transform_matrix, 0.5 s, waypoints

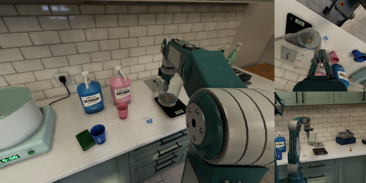R 452 -128 1167, 4 -5 -100, -61 79 -6, 3. Base. Camera 26 135 1499, 78 -22 -59, -26 -96 0
matrix: -0.792 -0.610 0.039 0.452 -0.611 0.790 -0.050 -0.128 0.000 -0.064 -0.998 1.167; gripper: 0.003
base: 0.000 0.000 0.000

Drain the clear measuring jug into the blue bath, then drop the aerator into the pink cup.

matrix: -0.791 -0.610 0.043 0.452 -0.611 0.790 -0.051 -0.130 -0.002 -0.067 -0.998 1.168; gripper: 0.000
base: 0.013 -0.067 0.012
